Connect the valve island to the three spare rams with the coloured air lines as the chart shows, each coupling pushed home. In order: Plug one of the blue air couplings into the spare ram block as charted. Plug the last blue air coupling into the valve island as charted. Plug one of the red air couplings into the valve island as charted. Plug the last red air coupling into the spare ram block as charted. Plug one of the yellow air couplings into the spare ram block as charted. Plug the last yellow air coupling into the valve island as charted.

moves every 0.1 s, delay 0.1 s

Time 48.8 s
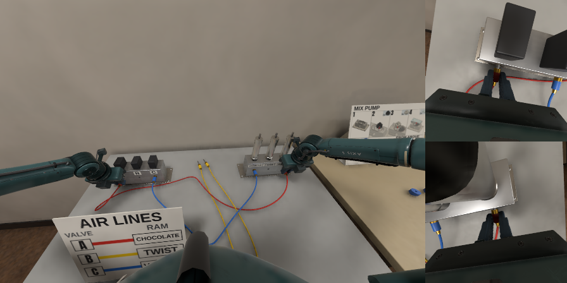C539 R585633357498597525600500507014e617542287 L400632345497593536600500508014e373546266

R498499514 L500501515
R498499513
hold
hold
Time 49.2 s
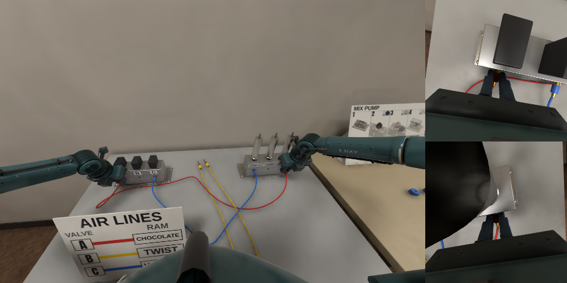C539 R585633358498597524600500507014e617542289 L400632347497593536600500508014e374546268

R498499508 L501501507
R499499504 L501500503e499496499
R499499501 L501500500
R499499499 L501500498
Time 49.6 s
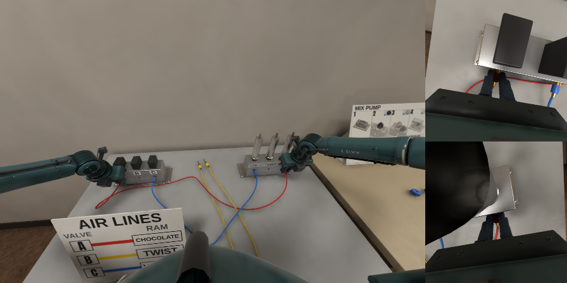C539 R585633356498597525600500507014e617541287 L400631345497593536600500508014e374545266

R499499499 L501500498
hold
hold
R500499499500500500500 L500500499500500500500
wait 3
R500500499500500500517 L500500499500500500517
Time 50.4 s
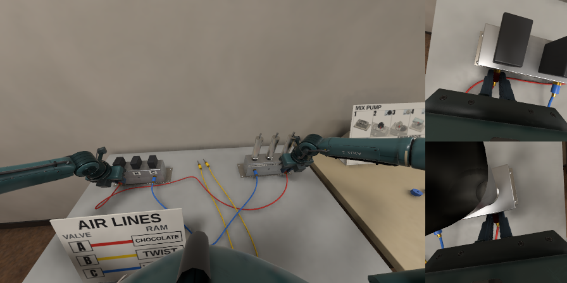C540 R585633356498597526600500507014e618541285 L400631345497593537600500508014e373545265

hold
hold
hold
R501496498 L500497498
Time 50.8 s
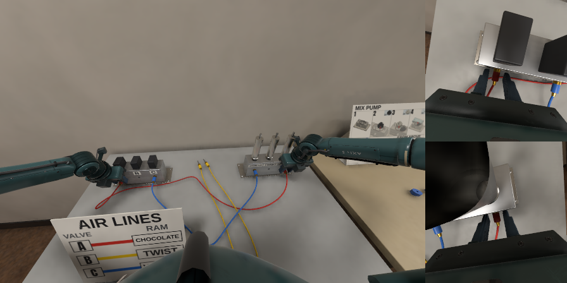C539 R585633356498597526600500507031e618541286 L401631345497593537600500508031e373545265

R500486493 L501490494
R496477489501499500500 L504483492
R485475485501498500500 L508480491
R470481484501496500500 L514481492
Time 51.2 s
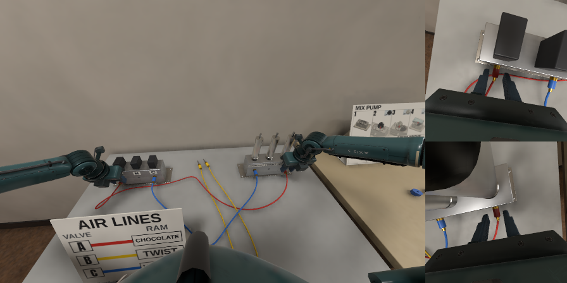C539 R584626353498596527600500508031e621539281 L402626343497593538600500508031e372543262

R454493487501494500500 L520483493500499500500
R444503490502493500500 L527487495
R440507492502493500500e477498529 L536494497500498500500
R440504495502492501500 L542500499501498500500
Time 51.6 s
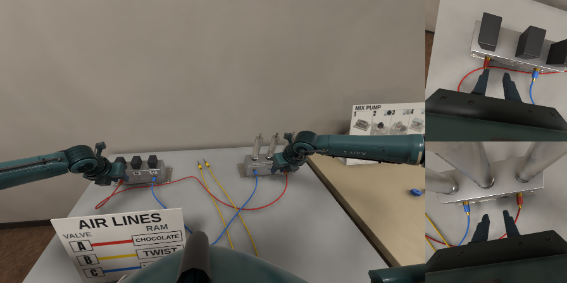C539 R564624347496596529599499516031e616538289 L411620340497593538600500509031e373542264

R439501498503491501500 L544502500501498500500e515502527
R439499502503491501500 L543503500501498500500e517502528
R439498508504491502500 L544503501501498500500e520501530
R442497515504491502500 L543503501
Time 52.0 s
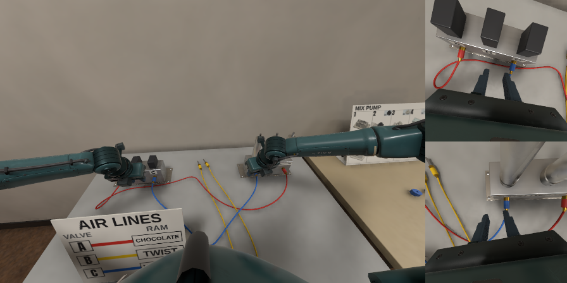C539 R541624347492595531596499527031e605539299 L428621339495592538599500512031e378543273

R444498522503491502500 L543503500500498500500
R447499528503492502500 L543503500
R450500535504493502500 L542503501501498500500
R453501537504493502500 L538503501501498500500e526506523
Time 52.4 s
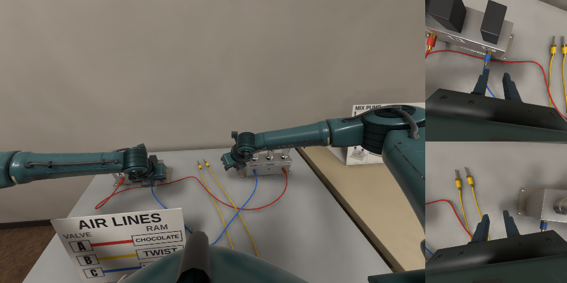C539 R515624358485592535592500540031e583542312 L448622339494592538599500515031e391546288

R456502537503493502500 L533503500e525503520
R462506534503494501500 L529502500501499500500
R470510528503495501500 L525501500
R479514519502497501500 L521501500500499499500
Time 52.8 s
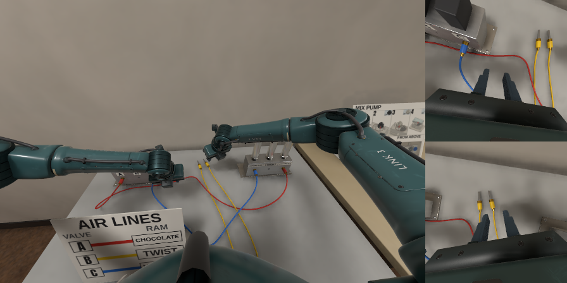C540 R499625372480591537588500548031e569546315 L461623339493592539599500517031e399547294

R490516511 L517501500
R498514504 L512501500500499500500
R501508501
hold
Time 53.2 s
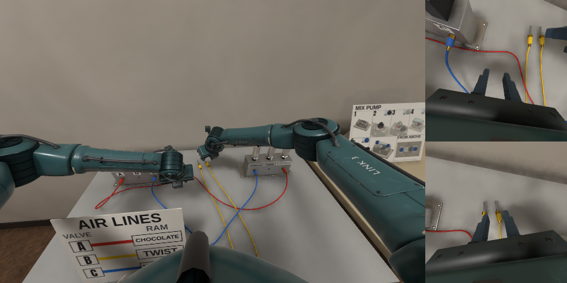C540 R493631377478590538587500550031e561552315 L469624339493592539598500519031e405549297

hold
L500500500
hold
hold
R501500501
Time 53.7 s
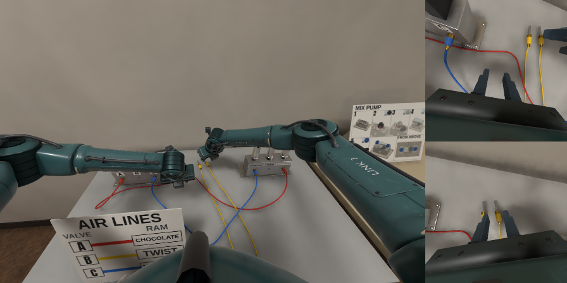C539 R493632377478590538587500550031e561552315 L469624339493592539598500519031e405549297

L500500501
hold
hold
hold
R501510499
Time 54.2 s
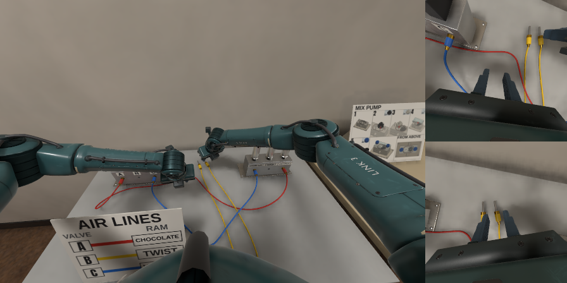C539 R494632377478590538587500550031e561552315 L469624340493592539598500519031e405549297

R501519498
R501523498
R501521498
R500516499
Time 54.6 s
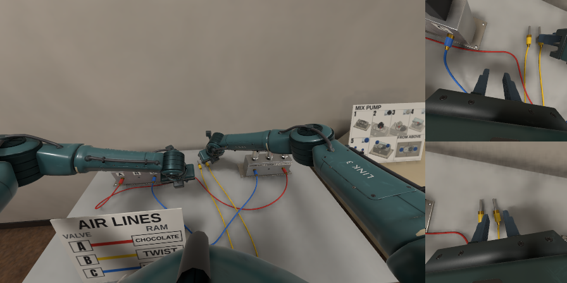C540 R494638377478590538587500550031e560556315 L469624340493592539598500519031e405549297

R500511500
hold
hold
hold
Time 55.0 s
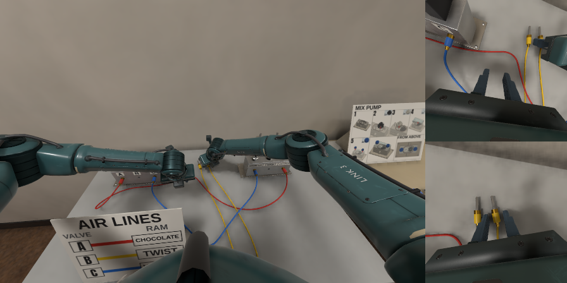C539 R494643376478590538587500550031e558559314 L469624340493592539598500519031e405549297

R500500500500500500469
hold
hold
hold
hold
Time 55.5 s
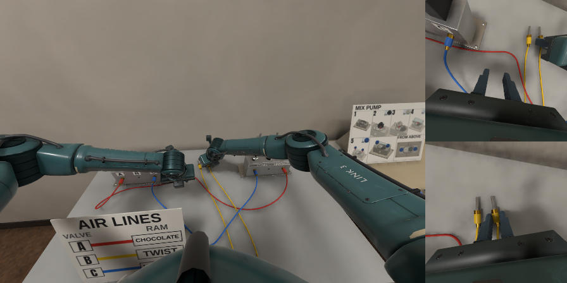C539 R494643376478590538587500550014e558559314 L469624340493592539598500519031e405549297

hold
hold
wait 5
R503491498500501500500
R508481496500502500500
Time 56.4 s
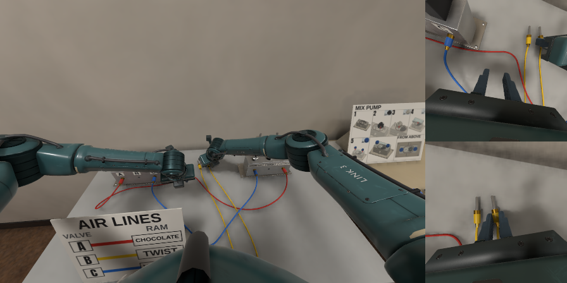C539 R494643376478590538587500550014e559558314 L469624340493592539598500519031e405549297

R514471495499503500500
R517466493498503500500
R521461490498504499500
R525459485499505499500 L500500501
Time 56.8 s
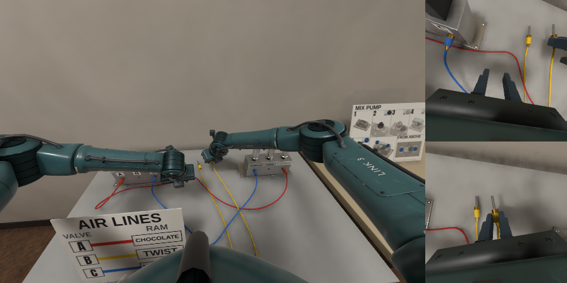C540 R500630373480590538589500546014e570548315 L469624340493592539598500519031e405549297

R528458482499505499500e534467494 L504500508501499500500e500500501
R529459481498505499500e533468491 L509500517501498500500e515499508
R529459480497506499500 L513500526501497501500
R529460479498506500500 L515500532501496501500
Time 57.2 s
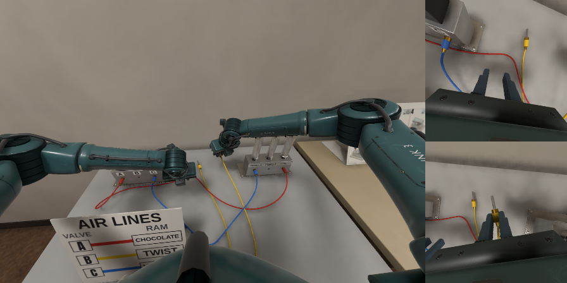C539 R510614367484591538592500540014e581537312 L470624343492591540598500520031e408549299

R528462480498505499500 L518502537501495500500
R526465481498505499500 L520502541502494500500
R523470484498505499500 L520503542502494500500
R519475487498504500500 L518505539502495500500e539507508
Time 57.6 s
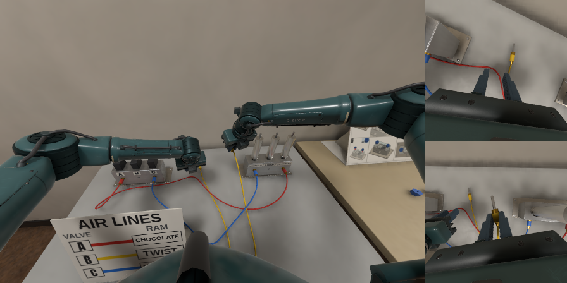C539 R523597357487592537595500532014e596527304 L479625361488591540596500528031e425553304

R514480490499503500500 L515509531502496500500e535508505
R510487493 L511513522501497501500e529511501
R505493496 L506515512e520510500
L502514505501500500500
